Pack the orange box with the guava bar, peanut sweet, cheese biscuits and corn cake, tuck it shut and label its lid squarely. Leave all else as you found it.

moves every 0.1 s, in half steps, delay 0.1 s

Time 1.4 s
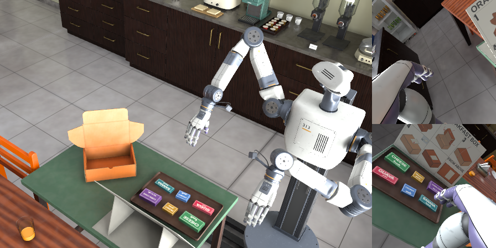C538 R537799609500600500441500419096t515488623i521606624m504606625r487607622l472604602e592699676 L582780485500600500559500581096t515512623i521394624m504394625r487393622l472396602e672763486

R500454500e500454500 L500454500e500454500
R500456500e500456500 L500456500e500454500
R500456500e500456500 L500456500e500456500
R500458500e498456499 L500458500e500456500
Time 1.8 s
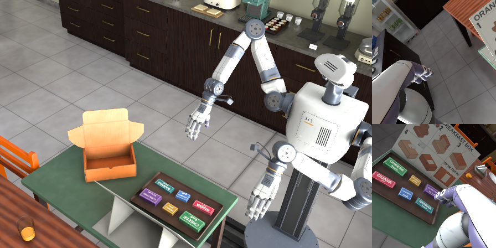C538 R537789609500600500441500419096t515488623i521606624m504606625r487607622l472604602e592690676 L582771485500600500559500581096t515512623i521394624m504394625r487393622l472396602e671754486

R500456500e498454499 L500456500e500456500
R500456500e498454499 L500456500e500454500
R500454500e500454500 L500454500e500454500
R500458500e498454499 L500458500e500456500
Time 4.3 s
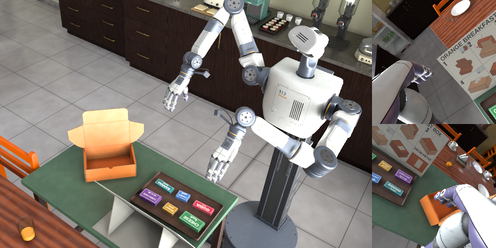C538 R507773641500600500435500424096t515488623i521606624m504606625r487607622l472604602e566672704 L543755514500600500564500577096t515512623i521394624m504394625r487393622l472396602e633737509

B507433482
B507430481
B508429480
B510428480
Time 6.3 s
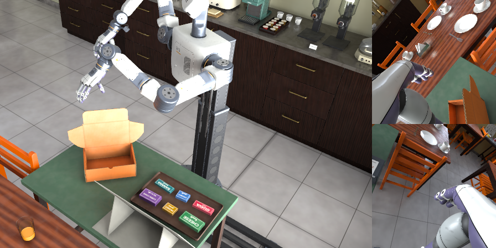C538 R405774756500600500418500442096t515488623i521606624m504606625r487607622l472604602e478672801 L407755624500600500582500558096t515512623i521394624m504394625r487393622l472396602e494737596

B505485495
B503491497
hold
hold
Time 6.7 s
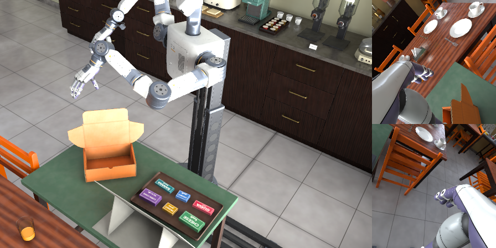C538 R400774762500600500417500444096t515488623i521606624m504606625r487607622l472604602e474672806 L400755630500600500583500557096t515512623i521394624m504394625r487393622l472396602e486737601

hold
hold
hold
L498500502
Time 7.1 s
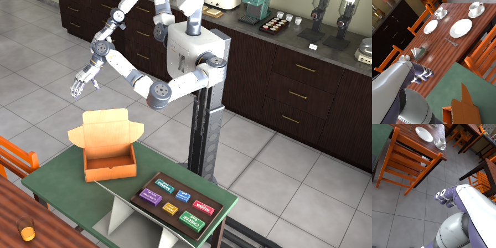C538 R401773762500600500417500444096t515488623i521606624m504606625r487607622l472604602e474672806 L401754630500600500582500557096t515512623i521394624m504394625r487393622l472396602e486737601

hold
hold
hold
E503500
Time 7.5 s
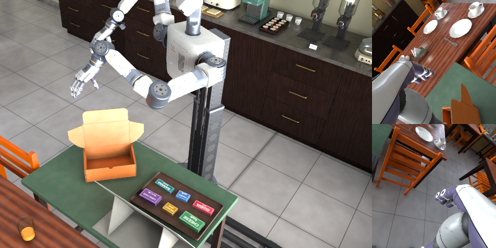C538 R400773762500600500417500444096t515488623i521606624m504606625r487607622l472604602e474672806 L401754630500600500583500556096t515512623i521394624m504394625r487393622l472396602e486737601

E519501
E547503
E581505
E611507
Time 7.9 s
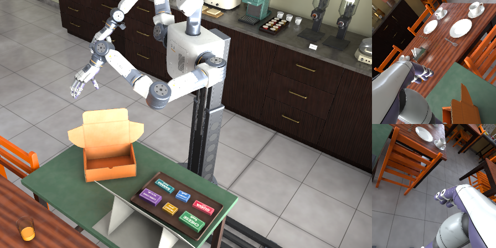C538 R400773762500600500417500444096t515488623i521606624m504606625r487607622l472604602e474672806 L401754630500600500582500557096t515512623i521394624m504394625r487393622l472396602e486737601

E634508
E648509
E651509
E642509
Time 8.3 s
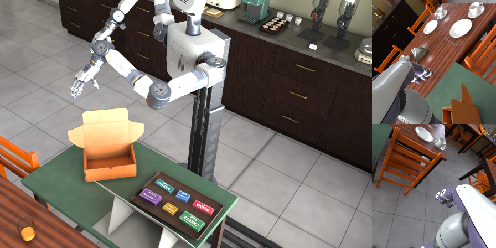C538 R400773762500600500417500444096t515488623i521606624m504606625r487607622l472604602e474672806 L401754630500600500582500557096t515512623i521394624m504394625r487393622l472396602e486737601

E622508
E592506
E556504
hold
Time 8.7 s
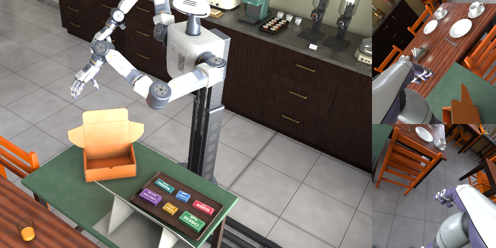C538 R400773762500600500417500444096t515488623i521606624m504606625r487607622l472604602e474672806 L401754630500600500582500557096t515512623i521394624m504394625r487393622l472396602e486737601

hold
hold
hold
hold
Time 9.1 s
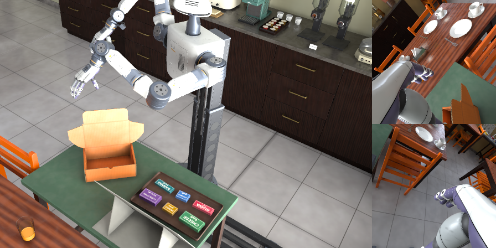C538 R400773762500600500417500444096t515488623i521606624m504606625r487607622l472604602e474672806 L401754630500600500583500557096t515512623i521394624m504394625r487393622l472396602e486737601

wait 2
R497500499
R493500498496500501500
R486500496492502502500
R477498493487502506500
R467498490483504507500e489528525
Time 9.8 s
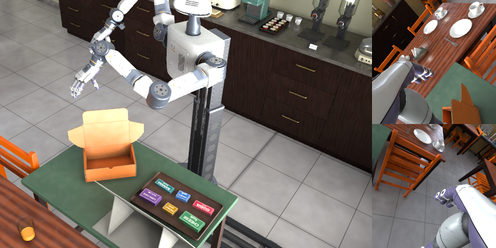C538 R398773761499600497417497444096t515488623i521606624m504606625r487607622l472604602e474673808 L401754630500600500583500557096t515512623i521394624m504394625r487393622l472396602e486737601

R460498488480506509500e484536528
R451498486476506512500e481546533
R442498483473508513500
R434500483471510514500
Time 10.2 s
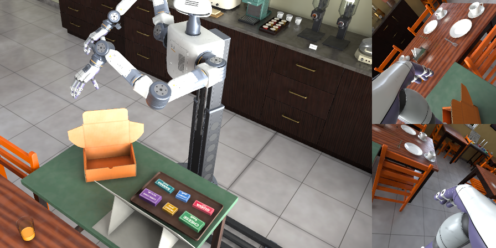C538 R390773758492598482416484449096t515488623i521606624m504606625r487607622l472604602e471681813 L401754630500600500583500557096t515512623i521394624m504394625r487393622l472396602e486737601

R429502483471512514500
R422504479469514514500
R417508476468516512500
R413514471470516512500e445594520
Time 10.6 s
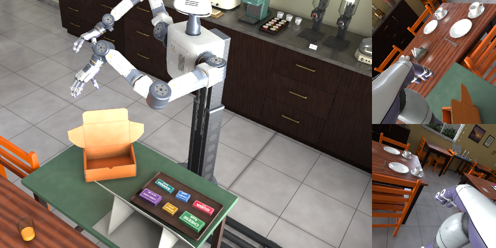C538 R375773753481591463414467461096t515488623i521606624m504606625r487607622l472604602e464696821 L401754630500600500583500556096t515512623i521394624m504394625r487393622l472396602e486737601

R411520466473516509500e438600509
R413526457474516504500e435602500
R413532446477516501500e426606486
R415536431480516496500e419602471
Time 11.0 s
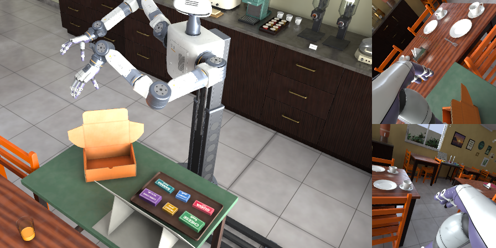C538 R357777745473582449412457478096t515488623i521606624m504606625r487607622l472604602e452715823 L401754630500600500582500557096t515512623i521394624m504394625r487393622l472396602e486737601

R423538418485512492500e419590459
R431538403486508490500e417586445
R440536387492504488500e415574433
R451532375495500485500
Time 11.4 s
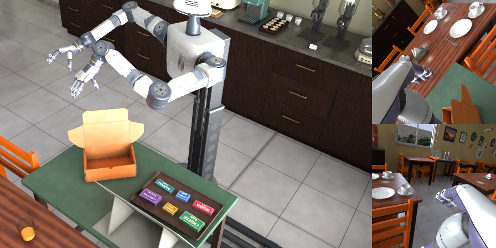C538 R342785728474578443409461489096t515488623i521606624m504606625r487607622l472604602e436734816 L401754630500600500582500557096t515512623i521394624m504394625r487393622l472396602e486737601

R464528360498494482500
R479526356502490480500
R493518349504484480500
R509510350508480479500
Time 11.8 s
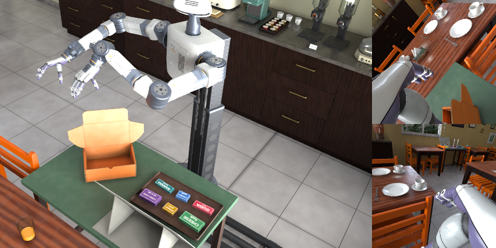C538 R337791701487580441405473484096t515488623i521606624m504606625r487607622l472604602e420744798 L401754630500600500582500557096t515512623i521394624m504394625r487393622l472396602e486737601

R523502350508476480500
R535494354509474482500e453496393
R543486360510470484500e463490397
R549478371508470487500e468478399
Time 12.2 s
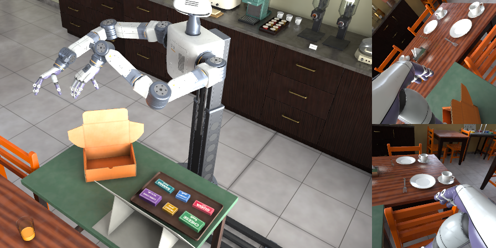C538 R343791671508584446406488467096t515488623i521606624m504606625r487607622l472604602e409746777 L401755630500600500582500557096t515512623i521394624m504394625r487393622l472396602e486737601

R552474382507470489500e477478409
R555470396506470492500e484478419
R554468407504472492500e488476424
R550468421503474495500e494478437
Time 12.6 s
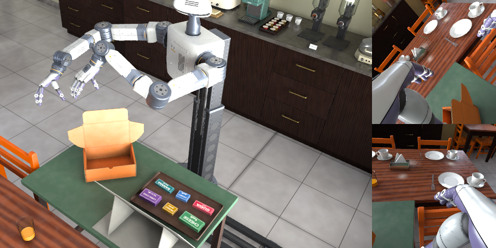C538 R354786648525585454415496447096t515488623i521606624m504606625r487607622l472604602e404742758 L401754630500600500582500557096t515512623i521394624m504394625r487393622l472396602e486737601

R544472435503478497500e494478443
R538476448501482497500e499484458
R530480461501486497500e500486466
R519484475499490498500e498488475
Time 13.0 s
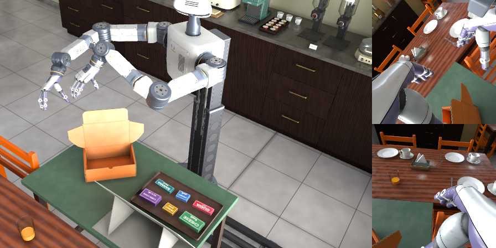C538 R363780636534585459424499435096t515488623i521606624m504606625r487607622l472604602e403738746 L401754630500600500583500557096t515512623i521394624m504394625r487393622l472396602e486737601

R511494488
R503498497500498500500
hold
R500500500
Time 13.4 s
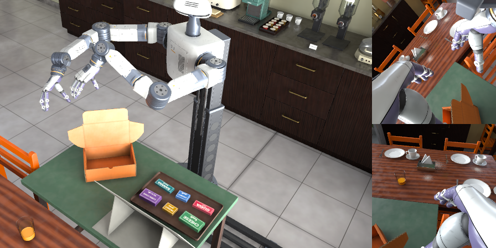C538 R365779634536585461426500433096t515488623i521606624m504606625r487607622l472604602e403736743 L401754630500600500582500557096t515512623i521394624m504394625r487393622l472396602e486737601

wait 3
Ri501500500m501500500r500484501l500495502
Ri502500500r500456492l502471507
Ri502500500m502500500r502439465l506443491
Rr503455448l507443463
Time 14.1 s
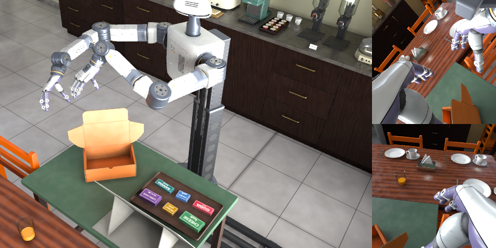C538 R365779634536585461426500433096t515488623i522605624m505606625r487585622l472593607e403736743 L401754630500600500583500556096t515512623i521394624m504394625r487393622l472396602e486737601

Rl504470455
Rl500494469
Rl500500491
Rt500503501i500496501m500496500r500501496l501500496 Lt500497501i500503501m500504500r500504500l500502501
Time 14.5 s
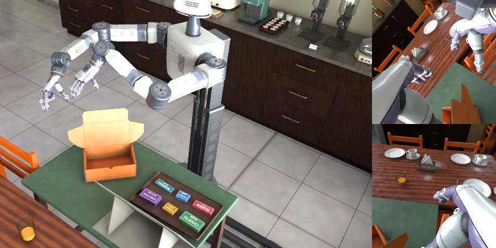C538 R365779634536585461426500433096t515488623i523606624m506606625r490540570l478539564e403736743 L401754630500600500583500557096t515512623i521394624m504394625r487393622l472396602e486737601

R500504500t500512501i500485501m500488500 L506510494498512501500t500489501i500512501m500512500r500512500l500509505
R500508500m500488500 L515524482495528504500t500488501m500512500r500512500l500508504
R502510499t500512500i501489500m500488500r500500499 L522534476491538505500t500488500i500511500m500512500r500512500l501507503
R503508497t500511500i501489500m500488500 L523534474491540505500t500489500i500511500m500512500r500512500l501511503
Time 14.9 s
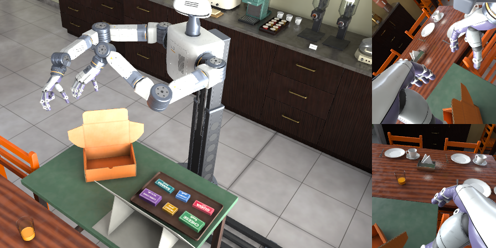C538 R365780634536585461426500433081t515498625i523592626m506596625r490541567l479539560e403737743 L402756629499600498587502549082t515502625i521405626m504404625r488404622l472403606e489739598

R501510497t500513500i500488500m500488500 L522534476491540505500t500488500i500512500m500512500r500512500l500513502
R500512500t500513500i500489500m500488500 L522534476493538504500t500488500i500511500m500512500r500512500l499510500
R501512502t500511500i500488500m500488500 L520534477493538504500t500489500i500511500m500512500r500512500l499506499
R502510499t500510500i500489500m500488500 L521532474493540504500t500490500i500511500m500511500r500511500l500508499
